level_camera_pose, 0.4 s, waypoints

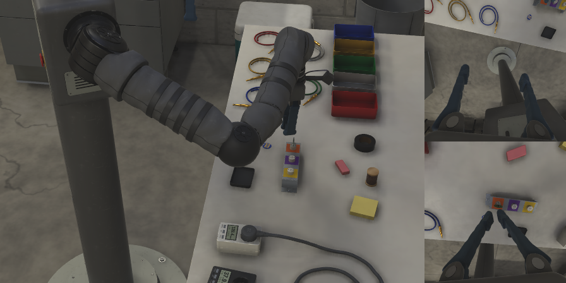R 187 1154 1437, 0 100 -3, 15 -3 -99, 10. L -61 904 1660, 0 100 -1, -12 0 -99, 124. Camera 1250, -1 64 77, 100 1 0
R547789609500600497515497401010 L485726665500600499488500401124

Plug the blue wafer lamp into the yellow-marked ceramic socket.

R540790614500600499568499427010 L476726692500600500510500401124
